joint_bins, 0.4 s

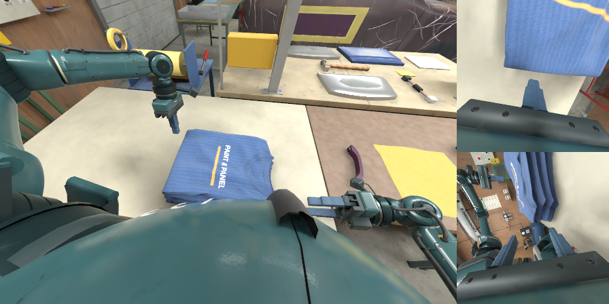R joints -5 47 -11 113 -62 77 -172, 297 -146 929, -16 95 -27, 4 -26 -96, 65. L joints 101 61 -111 96 104 -85 -49, 426 329 954, -21 -8 -98, -97 -14 22, 0. Torso joints 420. Base. Head 18 52. Camera 101 23 1341, 59 19 -79, 31 -95 0

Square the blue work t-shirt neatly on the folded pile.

128 128 128 128 128 128 128 150 108 57 133 31 154 100 103 0 128 128 128 128 128 128
